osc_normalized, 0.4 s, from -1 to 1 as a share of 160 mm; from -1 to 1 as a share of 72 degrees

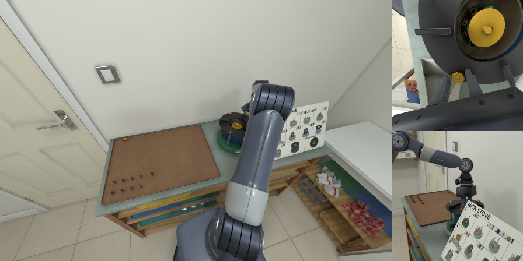R 521 -371 189, -6 -15 -99, 91 39 -11, 33. Base. Head -16 45. Camera 19 130 747, 68 -19 -71, -27 -96 0

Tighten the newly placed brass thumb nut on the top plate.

[0.000, 0.001, 0.003, 0.016, 0.040, 0.257, 0.40, 0.000, 0.000, 0.000, 0.000, 0.000]
